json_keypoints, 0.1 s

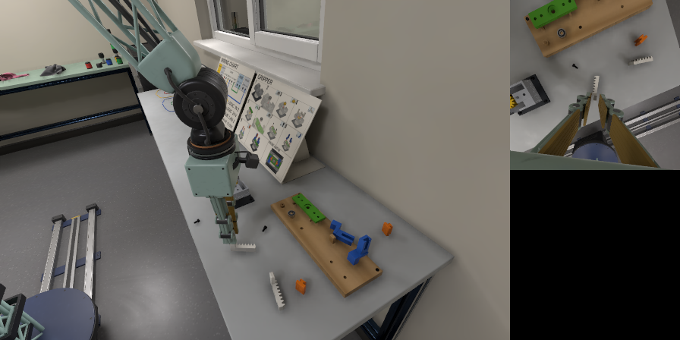R 793 -358 73, 0 -1 -100, -53 -85 1, 20. Base. Camera 695 -780 557, 32 75 -58, 89 -45 -8
{"arm": {"points": [793.2, -357.6, 193.4, 803.6, -341.4, 73.2, 782.1, -375.4, 73.5]}, "base": [0.0, 0.0, 0.000]}

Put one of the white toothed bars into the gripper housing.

{"arm": {"points": [792.2, -357.3, 180.4, 803.6, -341.3, 60.3, 782.1, -375.4, 60.5]}, "base": [0.1, -0.2, 0.000]}
